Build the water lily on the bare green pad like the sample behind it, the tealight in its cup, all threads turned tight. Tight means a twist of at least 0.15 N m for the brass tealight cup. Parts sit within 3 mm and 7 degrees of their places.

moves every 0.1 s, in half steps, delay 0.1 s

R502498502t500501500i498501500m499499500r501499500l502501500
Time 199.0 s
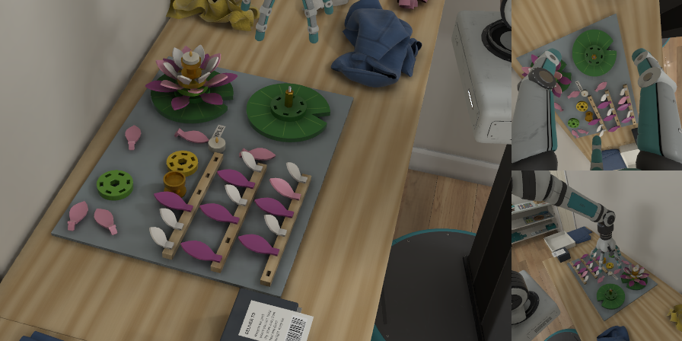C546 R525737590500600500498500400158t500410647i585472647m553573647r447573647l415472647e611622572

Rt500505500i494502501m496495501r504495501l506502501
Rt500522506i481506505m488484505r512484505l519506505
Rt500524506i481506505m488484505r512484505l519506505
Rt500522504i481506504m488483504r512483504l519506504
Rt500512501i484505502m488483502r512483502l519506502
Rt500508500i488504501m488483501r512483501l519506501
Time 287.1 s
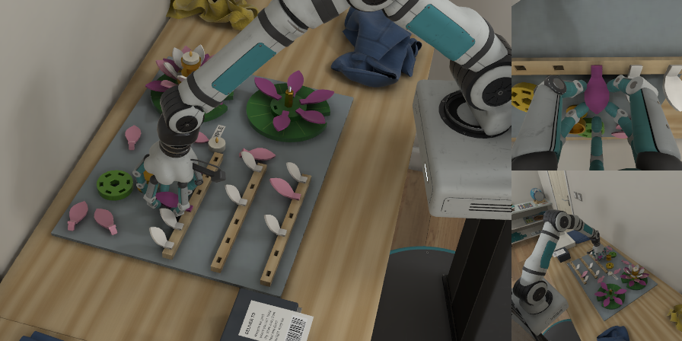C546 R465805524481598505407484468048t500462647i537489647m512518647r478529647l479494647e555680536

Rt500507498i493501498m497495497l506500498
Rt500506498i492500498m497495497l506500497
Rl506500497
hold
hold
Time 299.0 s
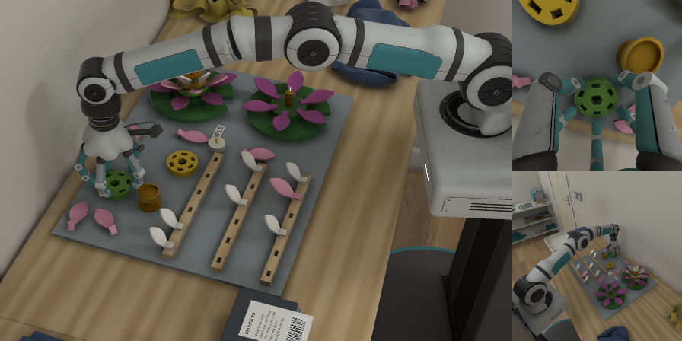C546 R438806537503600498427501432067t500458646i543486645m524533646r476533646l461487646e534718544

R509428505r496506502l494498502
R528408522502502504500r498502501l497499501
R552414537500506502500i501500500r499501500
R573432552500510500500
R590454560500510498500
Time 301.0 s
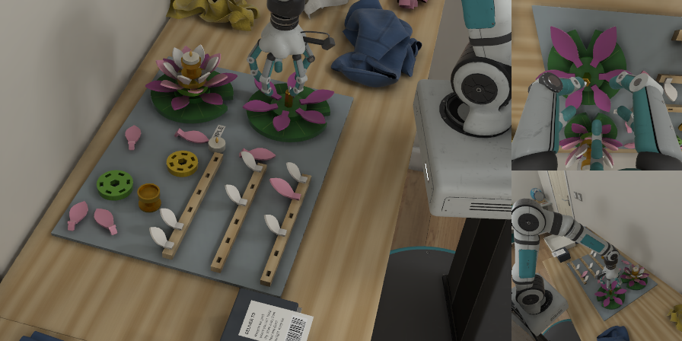C546 R525785597499600499407499463073t500456647i542486647m526536647r474536647l458486647e594655563

R513506509
hold
R500498500
hold
hold
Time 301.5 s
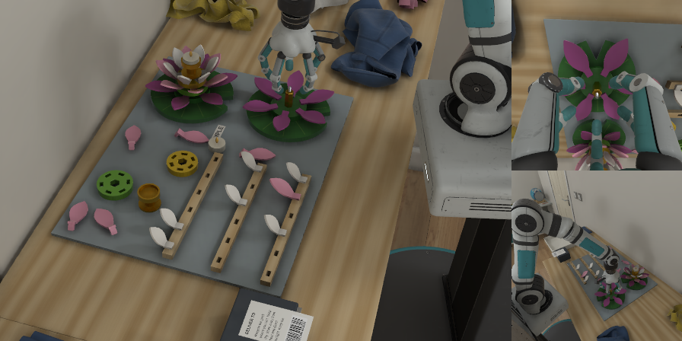C546 R530786600500600500406500465073t500456647i542486647m526536647r474536647l458486647e595655563

hold
R500500500
hold
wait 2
R487500489t500497500i503499500m502502500r498502500l497499500
R470500477t500494500i506498500m504505500r497505500l494498500
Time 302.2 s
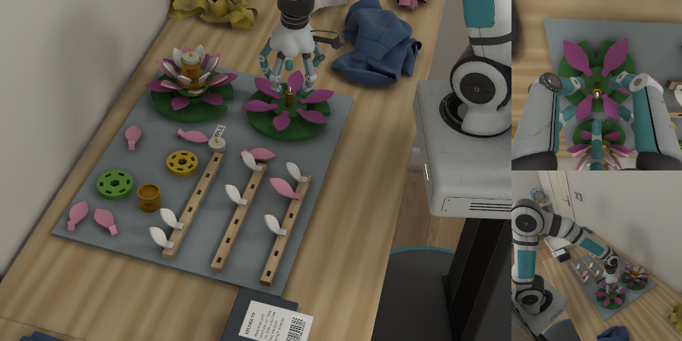C546 R529786600500600500406500465073t500456647i542486647m526536647r474536647l458486647e595655564

R442498459r497504500
R418498443
R404500435
R399500431500502500500
R397498429
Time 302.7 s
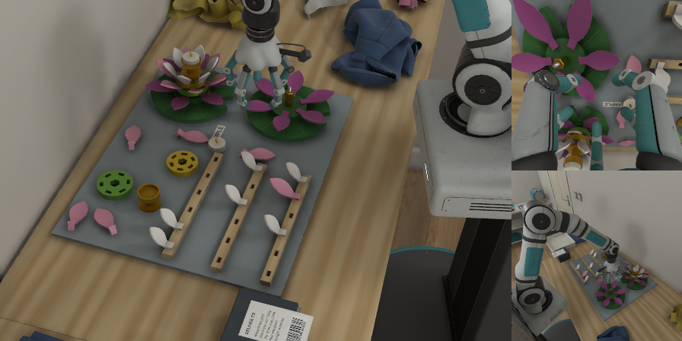C546 R506786584501600500406501465084t500450647i548484647m529541647r471540647l452484647e581660561

R397498429498502502500
R399498429
R399498429
R397498429
R397498429500502502500
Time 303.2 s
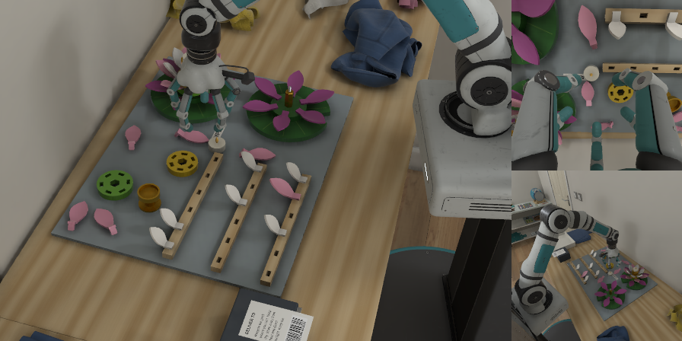C546 R477786564501600500406501466084t500450647i548484647m530541647r471540647l452484647e563671555

R397498431
R397500431
R401508433
R406518436
R416536443
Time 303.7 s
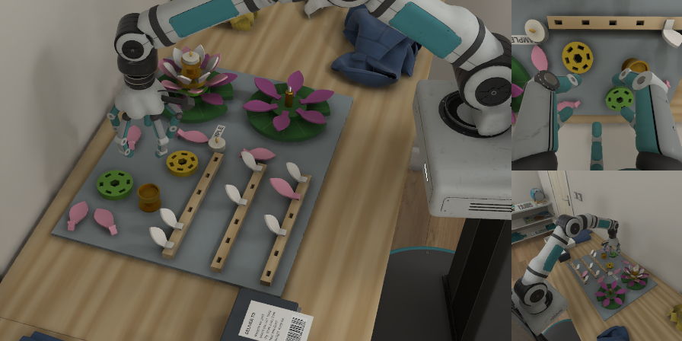C546 R449789545501600501406501467084t500450647i548484647m530541647r471540647l452484647e545692547

R429554452500502502500
R451554468
R475538486
R492518497
hold
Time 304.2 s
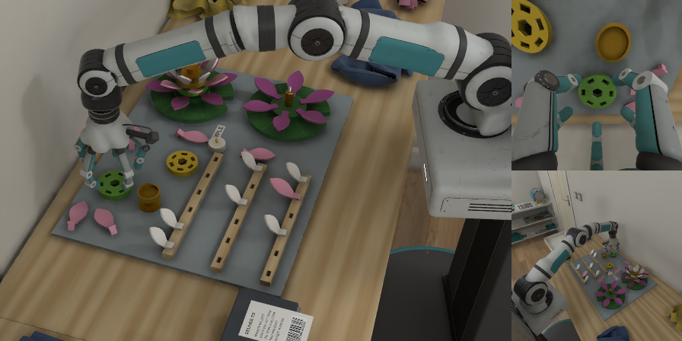C546 R437800537501600501405501468084t500450647i548484647m530541647r471540647l452484647e536712543

hold
hold
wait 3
R504496504
hold
hold
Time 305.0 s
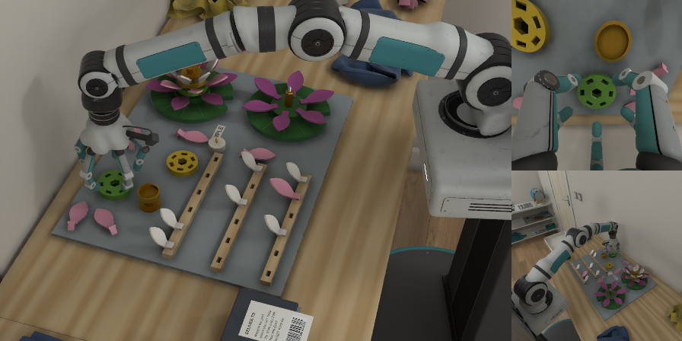C546 R437800537500600501405501468084t500450647i548484647m530541647r471540647l452484647e536711544

hold
R502512502498500500500
R502526502
R502530502
R502526500
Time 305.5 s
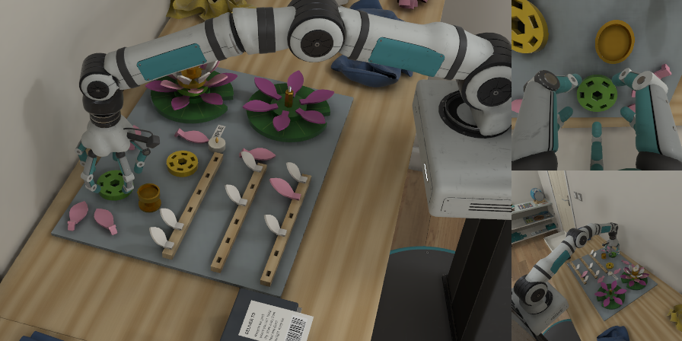C546 R437804538500600500405500468084t500450647i548484647m530541647r471540647l452484647e535713544

R502520500
R502514502
R502508502
R502504502
R502500502
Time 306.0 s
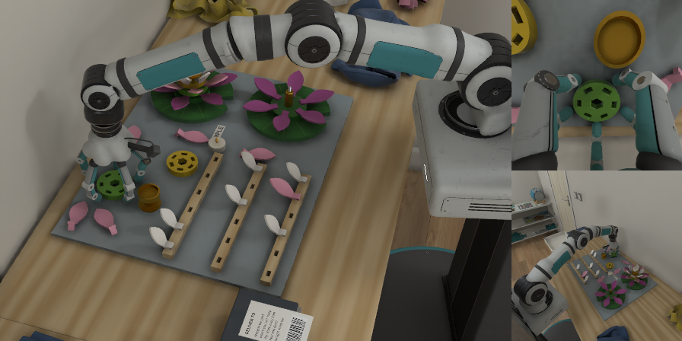C546 R437809537500600500405500468084t500450647i548484647m530541647r471540647l452484647e534716544

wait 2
Rt500504500i497501500m498497500r502497500l503501500
Rt500506500i495502500m497496500r503496500l505502500
Rm497496500r503496500
Rt500504499i495502499m497496499r503496499l505502499
Rt500509498i487504497m492489497r508489497l512504497
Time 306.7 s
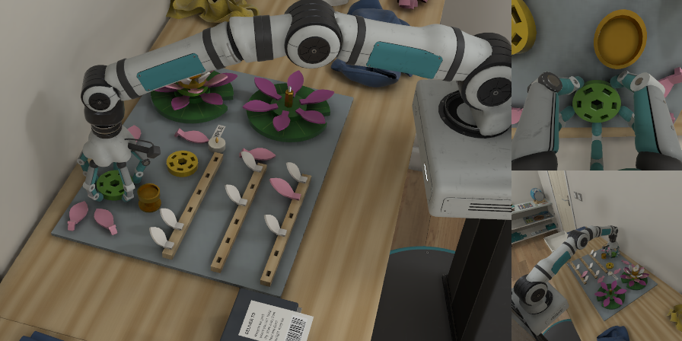C546 R437809537500600500405500468075t500455647i543486647m527537647r474537647l457486647e534715544

Rt500500499i499500500m499499500r500499500l501500500
Rt500499500
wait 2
Rt500502499i496501499m498497499r503497499l504502499
Rt500509498i487504497m492489497r508489497l513505497
Rt500515496i479507493m487482493r513482493l521507493
Rt500517495i477508492m486480492r514480492l523508492
Rt500515496i479507493m487483493r513483493l521507493
R502494502t500512497i482506495m489485495r511485495l518506495
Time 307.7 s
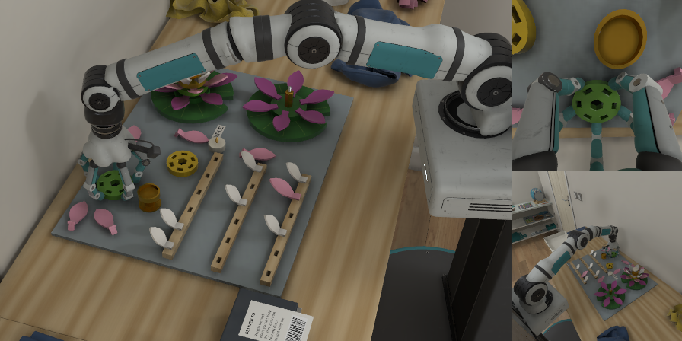C546 R437809537500600500405500468070t500457646i541487646m525535646r475534646l459487646e534716544

R502488502t500510497i485505495m491487495r509487495l515505495
R502480502t500509497i487505496m492489496r508489496l513504496
R502472502t500508498i488504497m493490497r507490497l512504497
R502464502
R504462502r508489497l513504497
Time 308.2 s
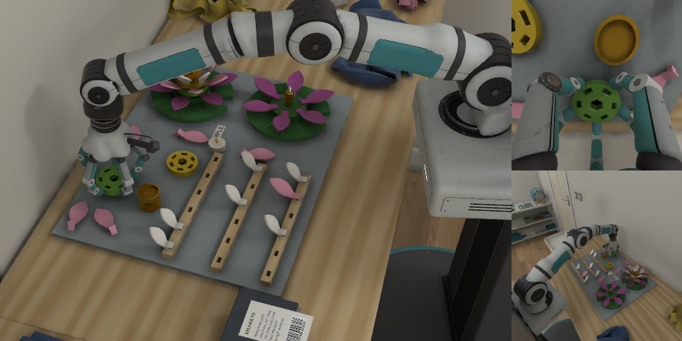C546 R437804537500600500405500468071t500456646i541486646m525535646r475535646l459486646e535713544

R504474502t500509498m492489497
hold
R502498502
Rt500508498m493490497r507490497l512504497
R504496504i489504497m493491497
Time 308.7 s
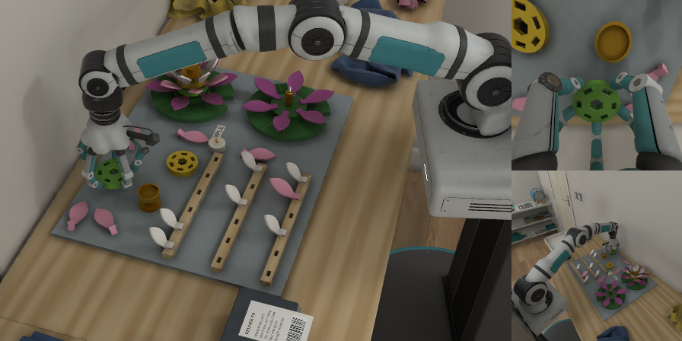C546 R437801537500600500405500468071t500456646i541486646m525535646r475535647l459486646e536711544

R517484510t500507498r506491497l511504497
R532470521500502502500
R556448539498506502500m494491497
R575434553498510500500
R590434562500512498500
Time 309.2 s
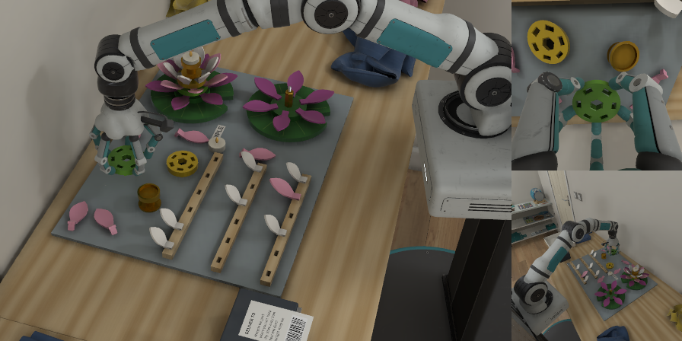C546 R446793544499600499404499471071t500456646i541486646m525535646r474535647l459486646e541698546

R601448569500512498500t500508498i488504497m493490497r507490497l512504497
R605466573500512498500
R605484575500512498500
R605496573500514498500
R607498573500514498500
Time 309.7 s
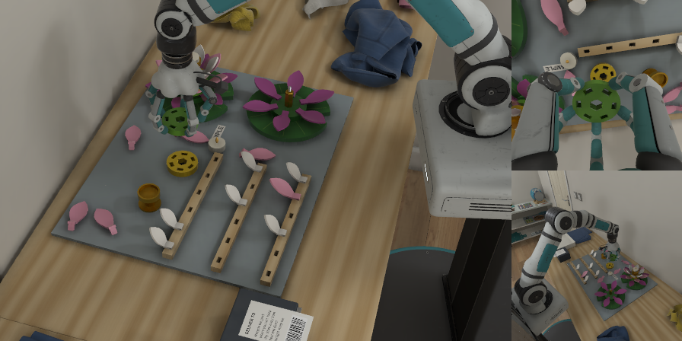C546 R476784564500600499401499484071t500456646i541486646m525535646r474535647l459486646e565669555

R607498573500512500500
R605498573500512500500
R605498573500514498500
R605498573500514498500
R605498573500512498500
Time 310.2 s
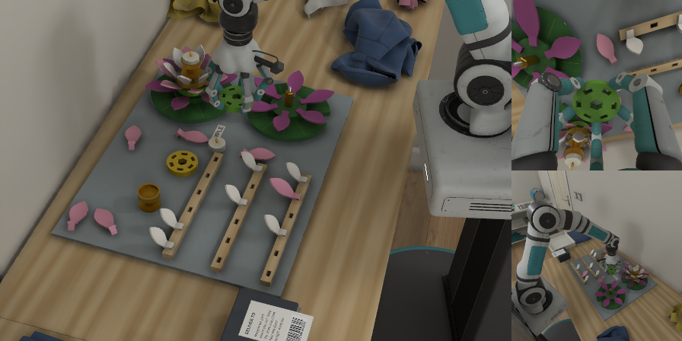C546 R505784584499600498400499496071t500456646i541486646m525535646r474535647l459486646e583659561

R605498573500512498500
R594502566500512498500
R579506555500510498500
R554510537500506498500
R528512518502504500500
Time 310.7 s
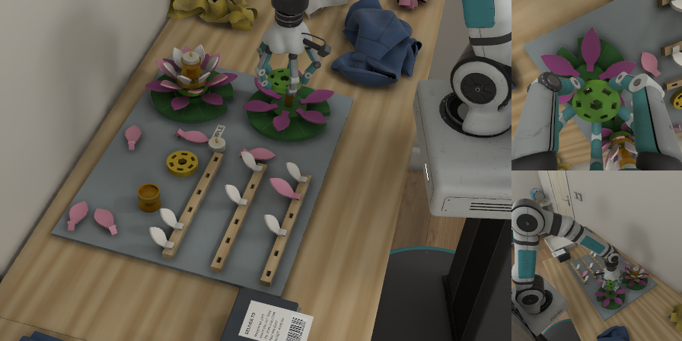C546 R528785599500600497400500505071t500456646i541486646m525535646r474535647l459486646e594655563

R511510507
hold
hold
hold
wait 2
R500500498
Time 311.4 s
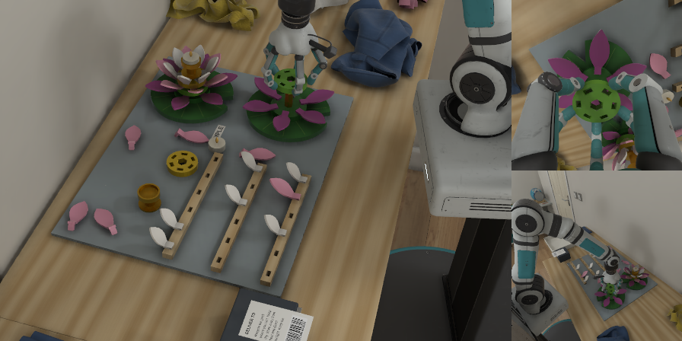C546 R530787600500600498400500507071t500456646i541486646m525535646r474535647l459486646e595655564

hold
hold
R502508500500500498500
R502518500500502496500
R502520500
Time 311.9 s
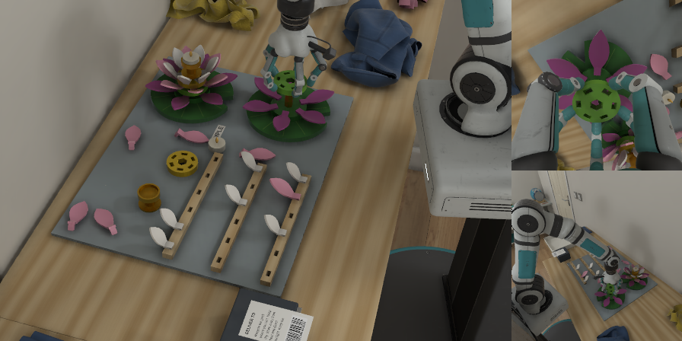C546 R529789600501600498400501507071t500456646i541486646m525535646r474535647l459486646e592656565

R502516500
R502512500
R502510500
R502514502
R502520502
